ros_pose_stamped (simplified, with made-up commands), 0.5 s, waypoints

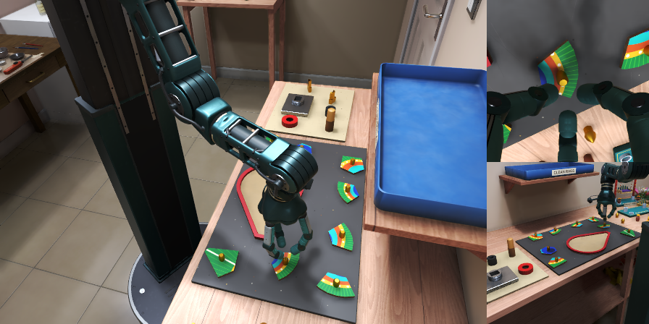R 473 12 75, 21 -13 -97, 87 -42 24, 22, tips 0 -19 152, 16 9 152, -16 9 152. Base. Camera 763 -339 723, -57 49 -66, 69 72 -6
pose: {position: {x: 0.4731, y: 0.0117, z: 0.0750}, orientation: {x: 0.841, y: 0.526, z: 0.056, w: 0.109}}
gripper: {position: 0.0216}
thumb: {thumb_x: 0.0000, thumb_y: -0.0193, thumb_z: 0.1521}
index: {index_x: 0.0165, index_y: 0.0095, index_z: 0.1520}
middle: {middle_x: -0.0164, middle_y: 0.0095, middle_z: 0.1519}
base: {forward: 0.0000, left: 0.0000, turn_left: 0.000}

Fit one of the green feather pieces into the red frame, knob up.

pose: {position: {x: 0.4737, y: 0.0136, z: 0.0433}, orientation: {x: 0.836, y: 0.538, z: 0.021, w: 0.102}}
gripper: {position: 0.0223}
thumb: {thumb_x: 0.0000, thumb_y: -0.0194, thumb_z: 0.1518}
index: {index_x: 0.0166, index_y: 0.0100, index_z: 0.1521}
middle: {middle_x: -0.0165, middle_y: 0.0100, middle_z: 0.1521}
base: {forward: -0.0003, left: 0.0000, turn_left: 0.000}
